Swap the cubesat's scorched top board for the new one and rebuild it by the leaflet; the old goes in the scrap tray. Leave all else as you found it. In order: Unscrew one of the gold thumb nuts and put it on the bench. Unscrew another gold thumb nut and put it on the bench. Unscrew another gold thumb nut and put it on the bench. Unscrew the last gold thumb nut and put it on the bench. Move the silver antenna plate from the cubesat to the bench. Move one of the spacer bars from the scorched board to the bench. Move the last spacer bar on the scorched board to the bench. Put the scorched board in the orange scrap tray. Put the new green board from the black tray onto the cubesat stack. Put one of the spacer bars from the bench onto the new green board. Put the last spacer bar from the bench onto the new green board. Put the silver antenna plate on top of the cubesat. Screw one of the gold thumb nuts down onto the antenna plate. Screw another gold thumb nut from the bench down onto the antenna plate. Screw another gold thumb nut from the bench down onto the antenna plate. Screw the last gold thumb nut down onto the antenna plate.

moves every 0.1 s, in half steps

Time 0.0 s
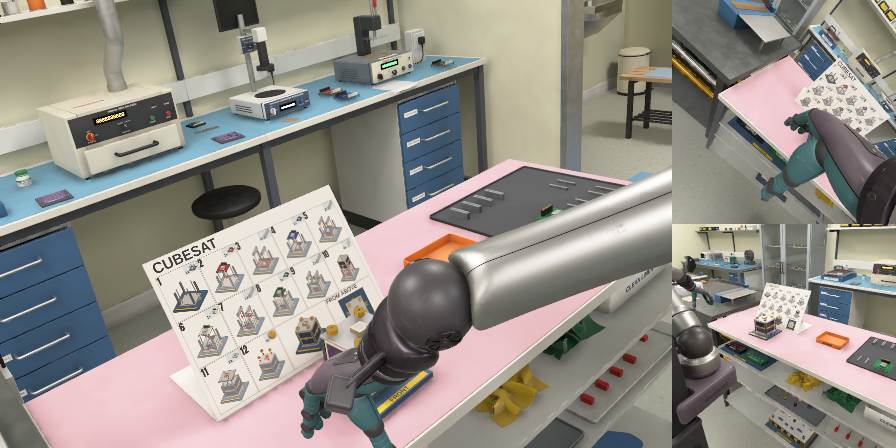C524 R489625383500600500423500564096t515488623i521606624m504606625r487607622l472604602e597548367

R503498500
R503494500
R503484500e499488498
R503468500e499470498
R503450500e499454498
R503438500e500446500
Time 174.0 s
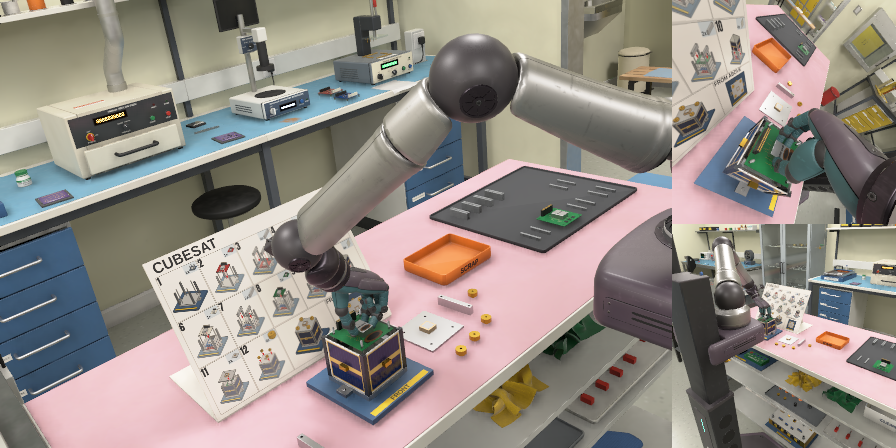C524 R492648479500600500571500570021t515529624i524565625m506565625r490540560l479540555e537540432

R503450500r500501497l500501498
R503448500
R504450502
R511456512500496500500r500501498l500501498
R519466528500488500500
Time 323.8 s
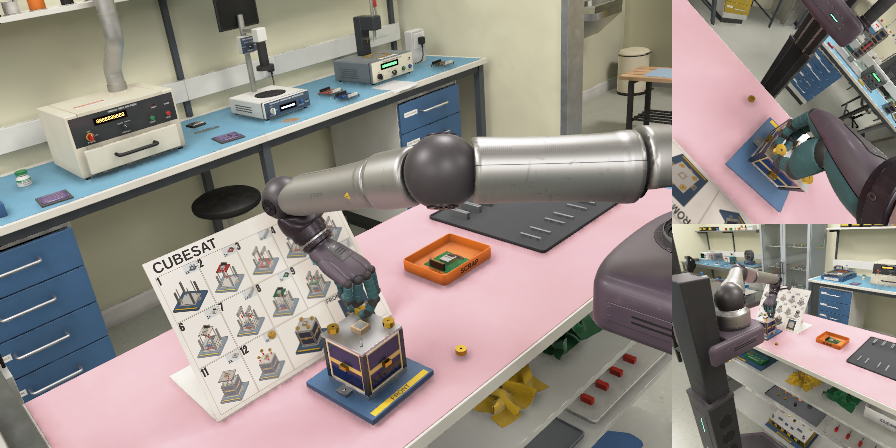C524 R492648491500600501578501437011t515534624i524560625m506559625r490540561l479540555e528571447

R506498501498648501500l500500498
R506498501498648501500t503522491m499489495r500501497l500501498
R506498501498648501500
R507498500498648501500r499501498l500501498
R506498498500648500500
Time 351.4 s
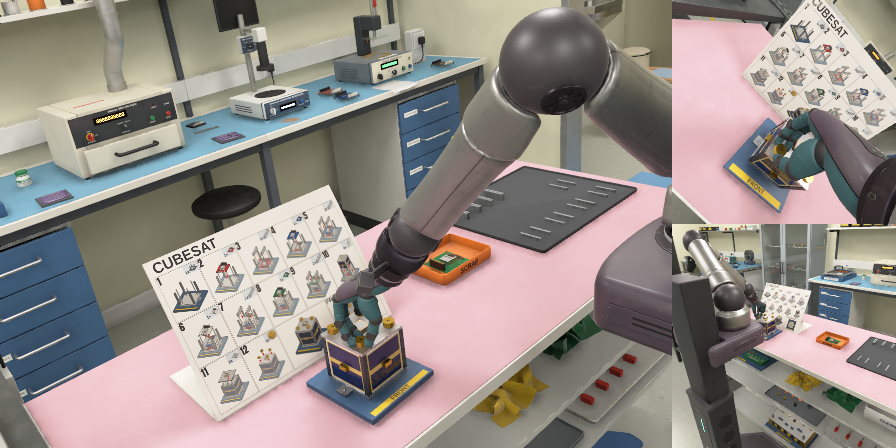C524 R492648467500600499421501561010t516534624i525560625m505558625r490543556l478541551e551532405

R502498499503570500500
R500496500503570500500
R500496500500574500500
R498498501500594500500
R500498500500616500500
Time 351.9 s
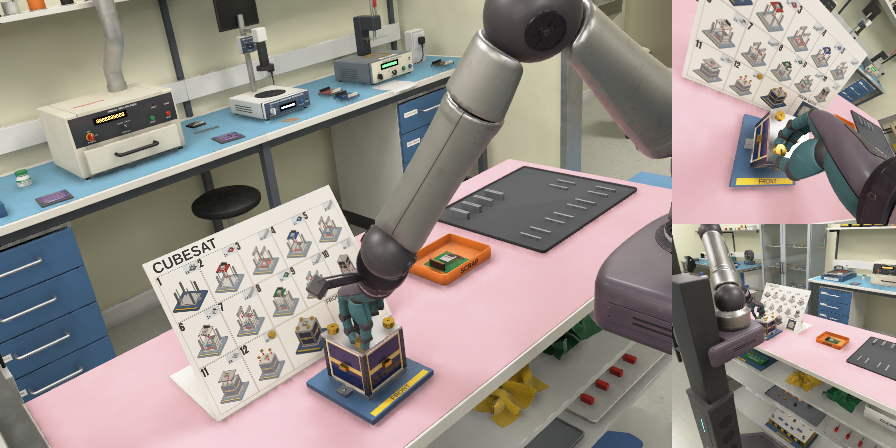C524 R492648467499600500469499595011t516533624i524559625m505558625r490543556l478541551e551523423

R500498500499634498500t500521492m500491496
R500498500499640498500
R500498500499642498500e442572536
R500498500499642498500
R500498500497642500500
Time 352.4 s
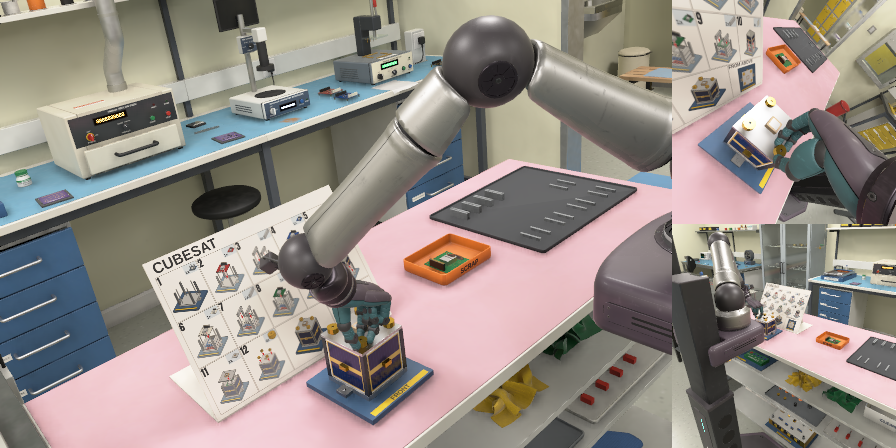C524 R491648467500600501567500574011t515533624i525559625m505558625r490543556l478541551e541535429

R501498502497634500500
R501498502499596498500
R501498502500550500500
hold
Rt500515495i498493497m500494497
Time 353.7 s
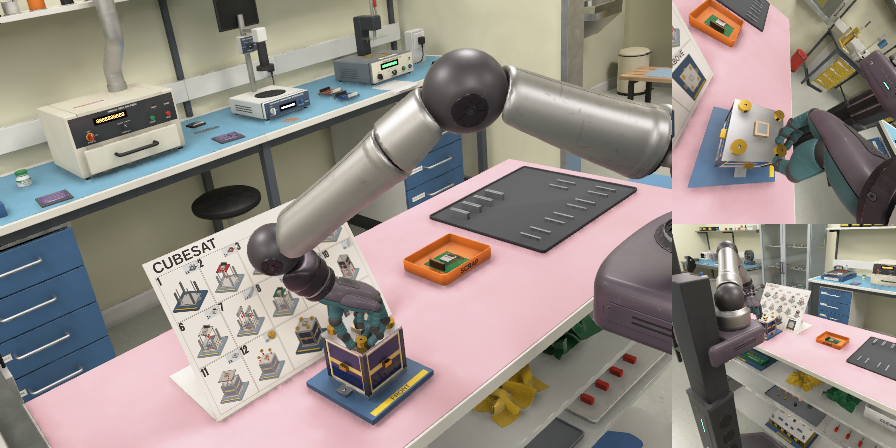C524 R491648467500600500593500537020t515529624i525564625m505563626r490543556l478541551e535544436

R503498500500436500500t500497500i499504500m501505499r500498506l500499503
R504498499500404500500m501501500r500499504l501499506
R504498499500376500500r500500503e542434453
R506498498501362502500r500500502
R504498499501358502500r500500502l500500502
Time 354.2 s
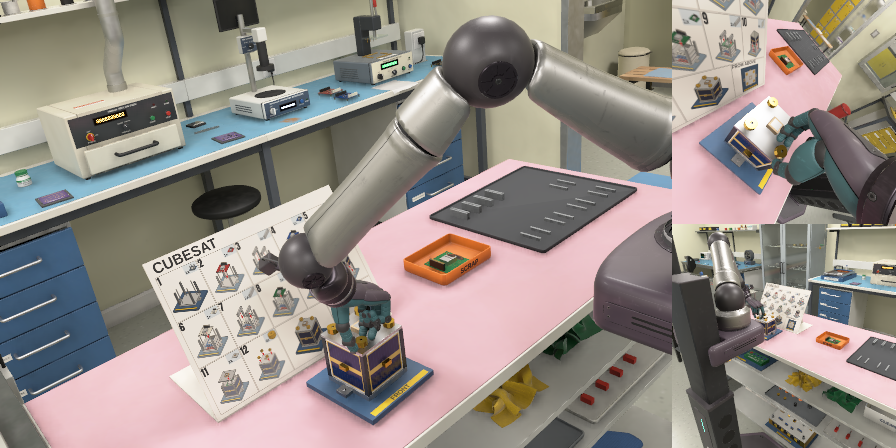C524 R491648468500600500547500588027t515525624i523568625m506568625r490540562l479540558e542534428

R503496498500356500500r500500502
R503498498500358500500r500500502
R503498498501362502500r500500502e540462470
R505500496501374502500r500500502
R509504498499396498500m500503501
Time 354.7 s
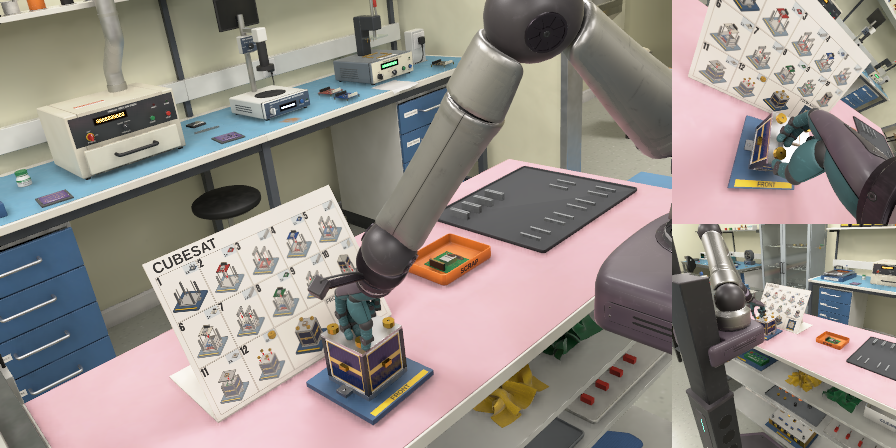C524 R491648468499600501448499586027t515525624i524568625m506567625r490540565l479540559e551523421

R512502496498414497500m500501500e498580357
R508496497499426498500
R503496498498420501500
R498496501500398503500
R499496506500376503500e445562534
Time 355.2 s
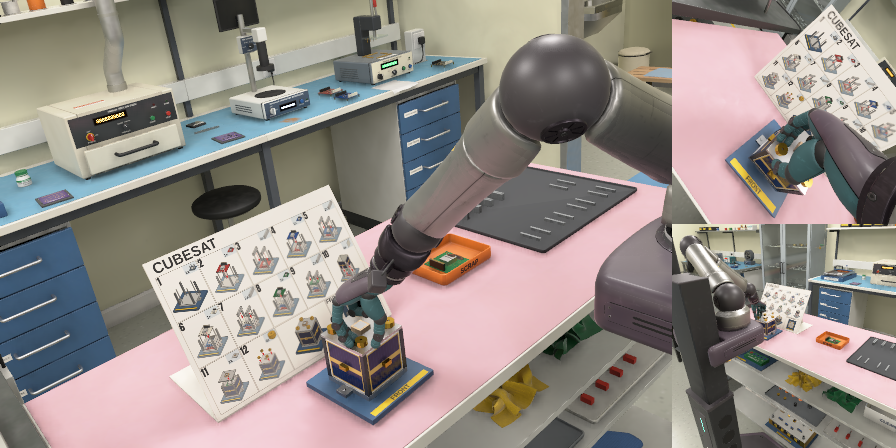C524 R492649467502600500407502537028t515525624i524568625m506568625r490540566l479540559e549539401

R499496506500364503500
R499498506498360504500e437544592
R501498504497358502500
R502498506497358502500e449550596
R501498504498358501500
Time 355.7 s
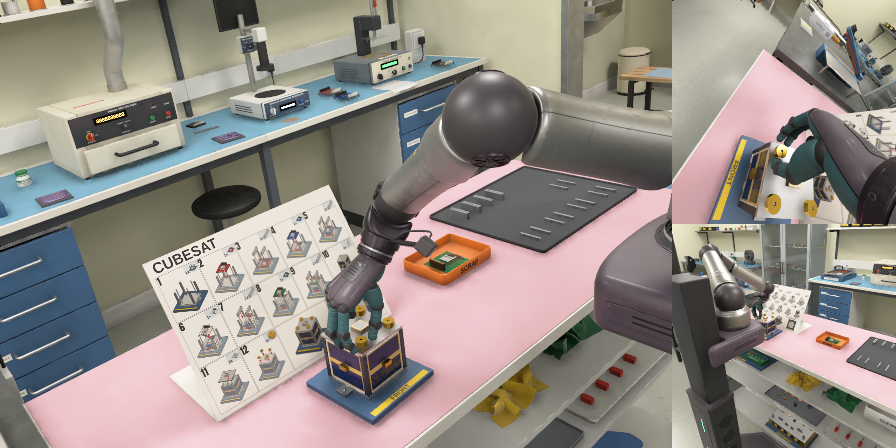C524 R492648467500600501421501439028t515525624i524568625m506568625r490540566l479540559e536549418

R501498504497358500500
R501498502499356498500
R502498503499356498500e474566545
R501500502499358498500e482550536
R501500502499358498500
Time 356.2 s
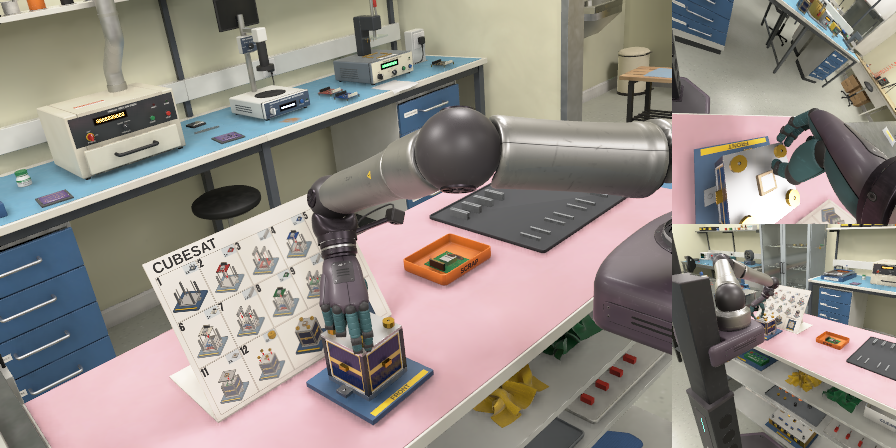C524 R492648468500600501516501401027t515526624i524568625m506568625r490540566l479540559e530561429

R498500501498358501500e492522519
R498498501498358501500
R500498500500358500500
R500498497500358500500
R499498496502358499500
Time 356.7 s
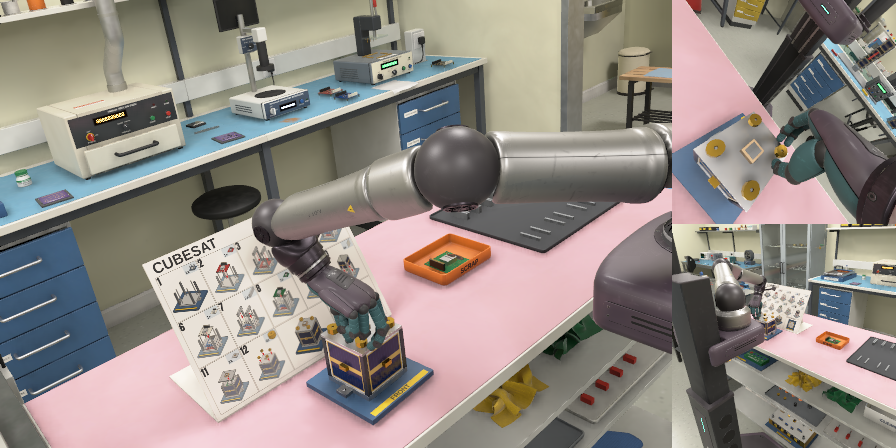C524 R492648468500600500589500455027t515526624i524568625m506568625r490540566l479540559e530565425

R500498497500358500500e530508387
R502500499501358502500
R502498499503374500500e548506377
R502496499503418500500
R502496499503460500500
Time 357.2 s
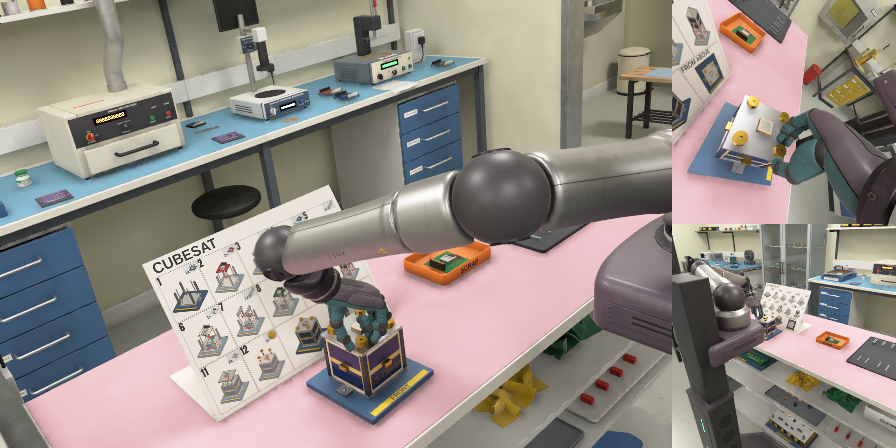C524 R491648467500600499583500555027t515526624i524568625m506568625r490540566l479540559e538565402

hold
R501500502
hold
Rt500502500i500497500m500496500
Rt500504500i500496500m500495500
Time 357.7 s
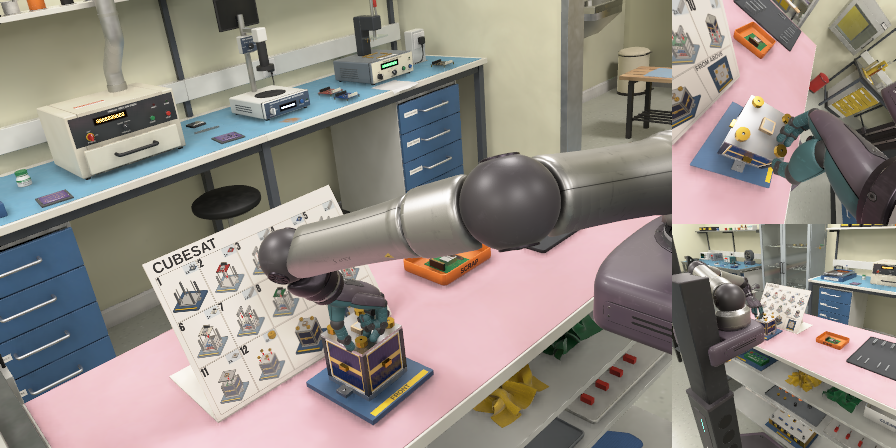C524 R491648467500600500580500560025t515527624i524567625m506567625r490540566l479540559e538566400

R503498500500502500500i500495500m500495500
Rt500503500i500495500m500495500
R503498500500504500500t500503500i500495500m500495500
R502498499500504500500i500495500m500497500
R502498499500506500500t500503500i500495500m500500499
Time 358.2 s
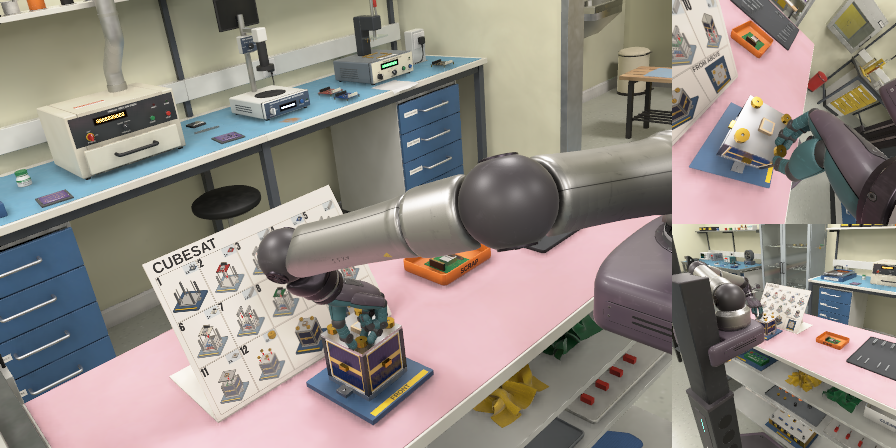C524 R491648467500600500582500558015t515531624i524560626m506562626r490540566l479540559e538566401

R502500499500514500500t500501500i500499500m500497499
R502500499500524500500t501509497i499495498m499492497r500500498l500500499
R503500500500546500500t502516495i498492497m499489496r500500497l500500497
R503498500498570501500t502516495i498491497l501500497
R503498500500600503500r500500497
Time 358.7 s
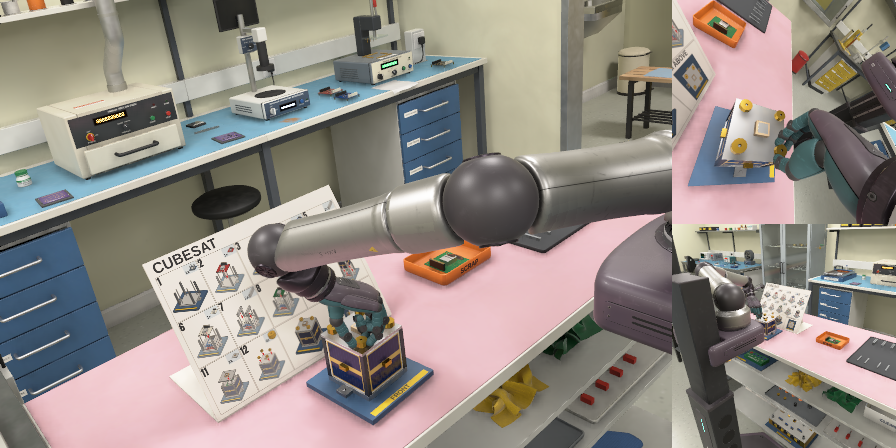C524 R491648467500600500595500530011t515533624i524559625m506560625r490540563l479540557e535567407

R503498500498624501500r500500497l501501498
R503498500500640500500t502517494i498490496m500490495l500500498
R502498503497646500500t502519493i498489496m500489495r500500497l500500498e482480606
R503498500498648501500t502520492i498488495r500500497l500500498
R503498500498648501500l500501498
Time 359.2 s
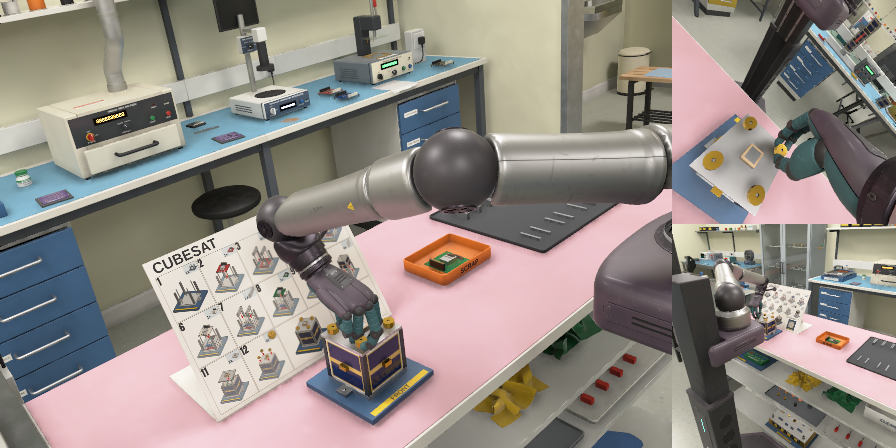C524 R491648468500600501575501434011t515534623i524559625m506560625r491540559l479540554e530566428

R503498500498650501500m500488495r500501497l500501498
R503498500498650501500
R503498500498650501500t503517494i497490496m500490495l500501498
R503498500498648501500t503519493i497489496m499488495r499501499
R503498500500648500500
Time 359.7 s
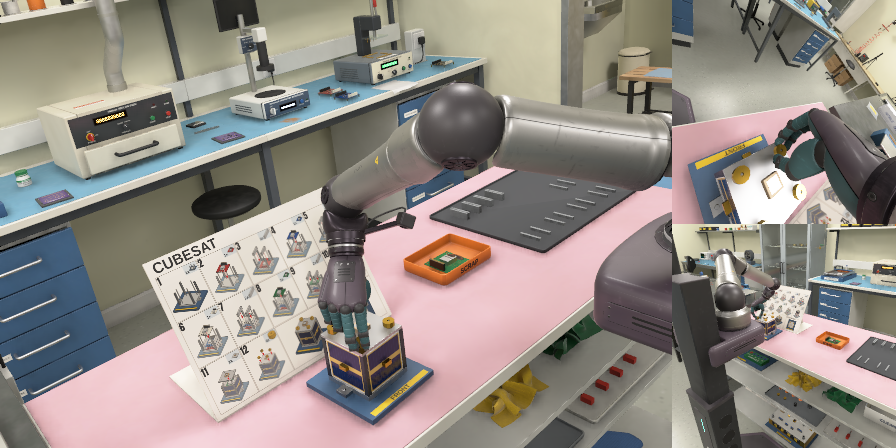C524 R492648468500600500473500404011t516533623i524559625m506560625r490541556l478542551e532553431

R503498500500648500500m499489495r499502499
R504498499500648500500t501520492e539440428
R504498499501648502500
R504498499503648500500e552456399
R504498499503646500500
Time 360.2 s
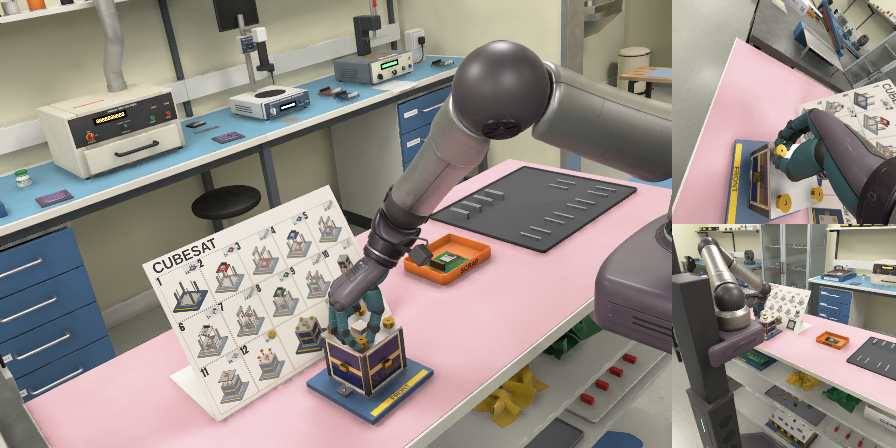C524 R492649467500600499405500470011t515533623i524558625m506559625r490543556l478542551e541541417

R504498499501628502500e552472413
R504498499501604502500e545476436
R503498500502584499500
R503498500502576499500
R503498500502574499500
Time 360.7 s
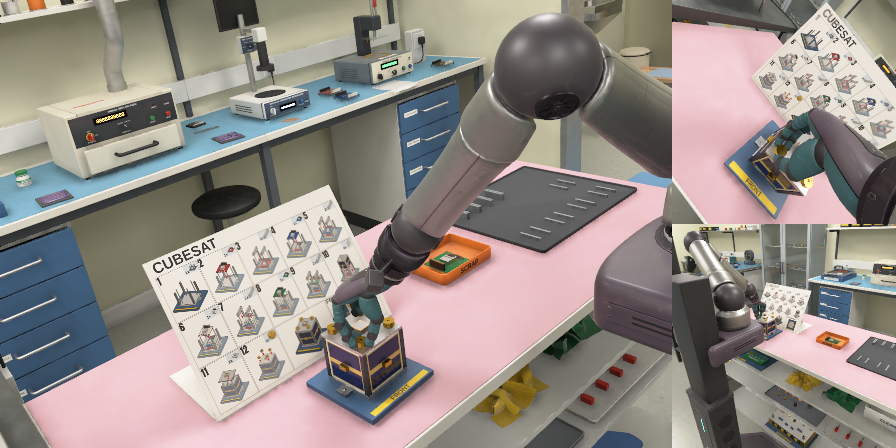C524 R492649467500600499415501552011t515533623i524558625m506559625r490543556l478542551e550534405

R503498500503574500500
R503498500503574500500
R501496502502574499500
R501496502500594500500e488482574
R501496502500618500500
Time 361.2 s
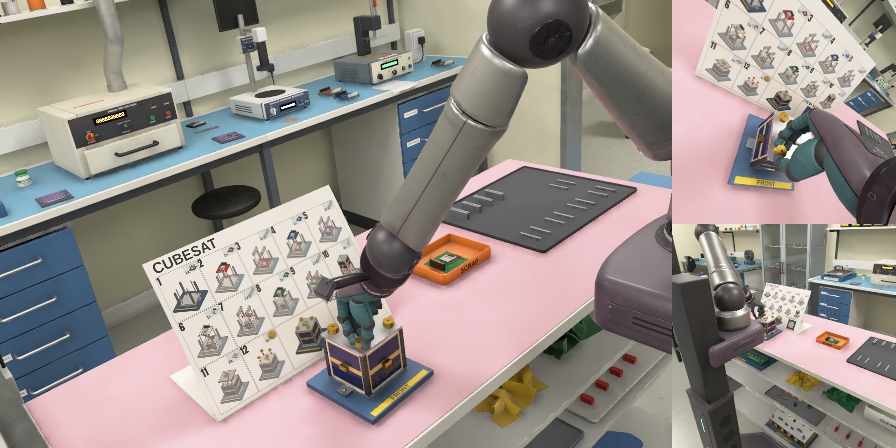C524 R491648467499600500460500592011t514533623i524558625m506559625r490543556l478542551e551524419

R503498500500638500500
R503498500499646498500t504522492m500491496
R503498500499648498500e443570538
R502498499499648498500
R502498499497648500500
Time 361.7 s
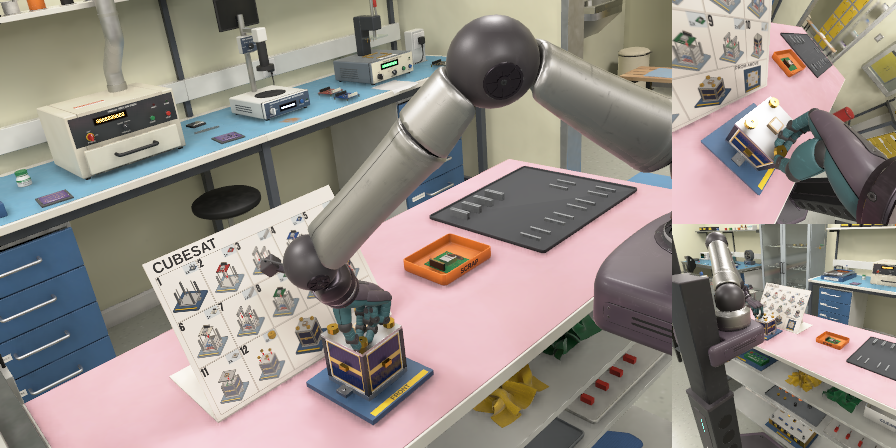C524 R491648467499600501562500578011t514533623i524558625m507560625r490543556l478542551e541535427

R500498500497644500500
R500498500497608500500
R501498502499560498500
hold
hold
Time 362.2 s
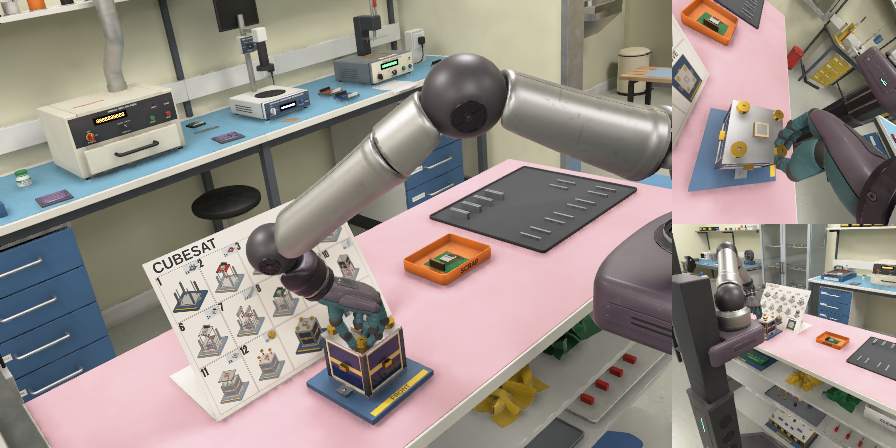C524 R491648468501600500595499531011t514533623i524558625m507560625r490543556l478542551e535546436

hold
Rt504517494i498491496m499491496
Rt502507498i499496499m500496499
Rt500499500i500501500m500501500
R502496499t500497500i500503500m500503500
R502486499t500495500i500505500m500504500
R504476499t501490501i500511500m500510500r500499504l500499503
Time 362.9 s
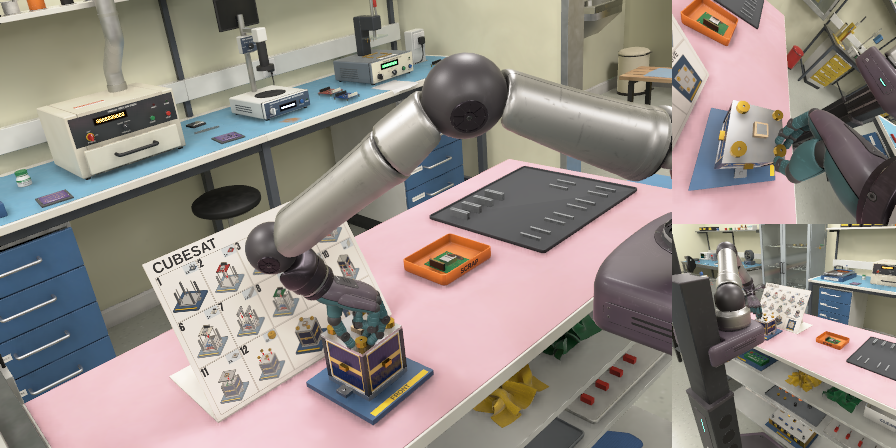C524 R491647467500600500595500531019t514529623i524563625m507564626r490543556l478542551e535546436

R507462500500496500500t501493501i499511500m500510499
R512454499500488500500i499507500m500505500r500498507l501498506
R522442496500468500500i500502500l500499504
R534432492500444500500i500499500r500500504l500500503
R549424488501418502500m500499500r500500502l500500502
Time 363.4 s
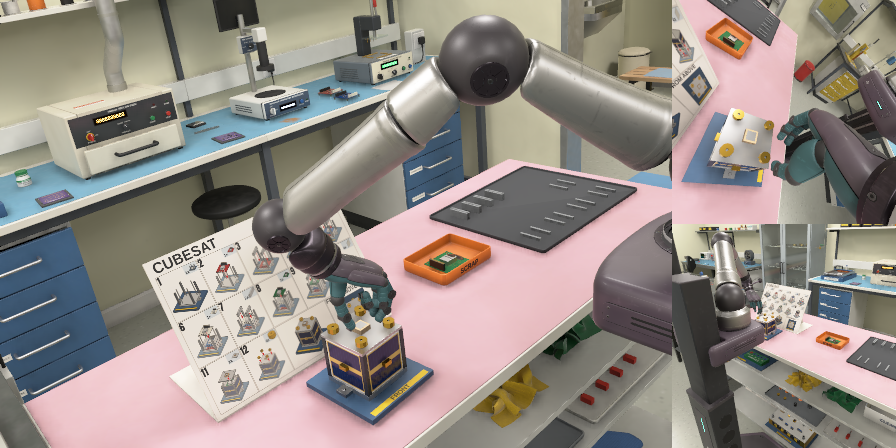C524 R495636467500600500586500551033t514523624i524571625m507571626r490541563l478540557e540535432

R560418487500402500500r500500502
R565418486500394500500e617376472
R563420488500396500500l501500501
R552436489500414500500r500499501
R537454490502438499500
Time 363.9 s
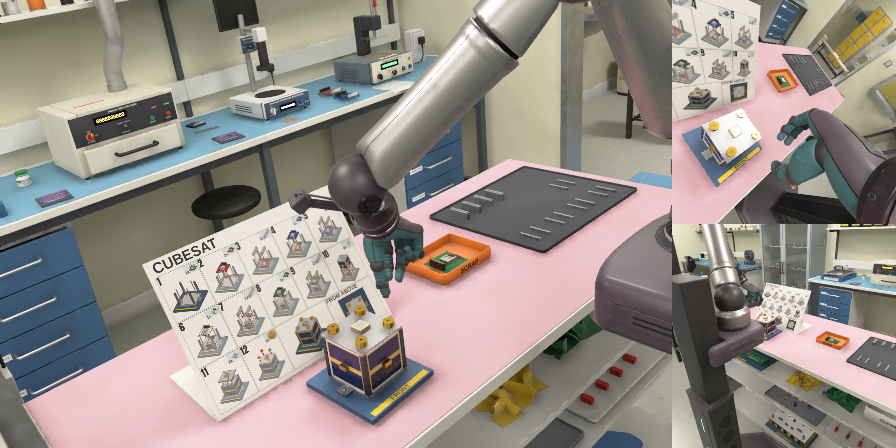C524 R507620464500600499532501595032t514523624i524570625m507571626r490540565l479540559e564510427

R522476493502464499500l500499501
hold
R504496499
hold
hold
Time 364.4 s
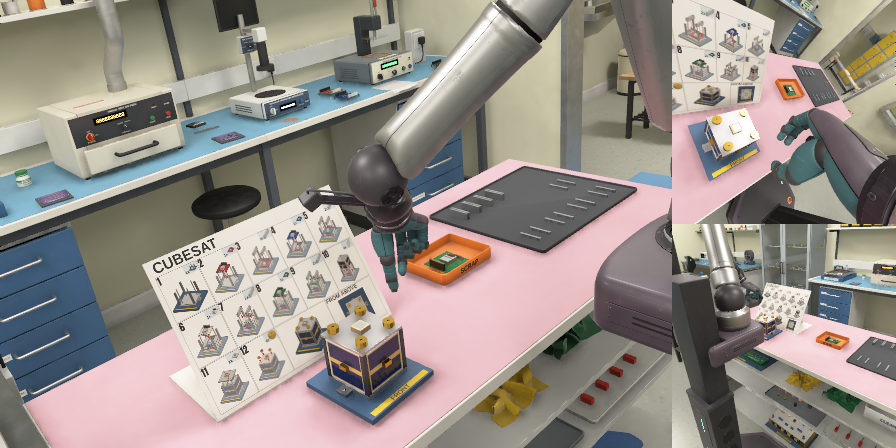C524 R508618464500600500521500598032t514523624i524570625m507571626r490540566l478539560e570507427

hold
hold
hold
hold
hold
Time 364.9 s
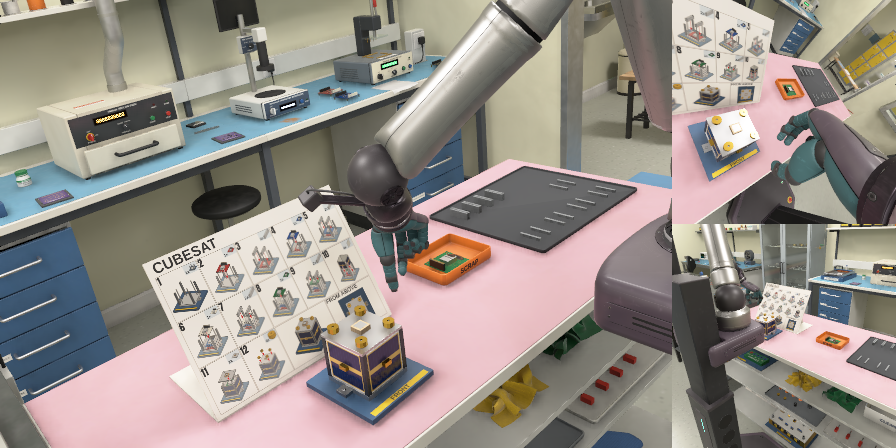C524 R508618464500600500521500598032t514523624i524570625m507571626r490540566l478539560e570507427

done
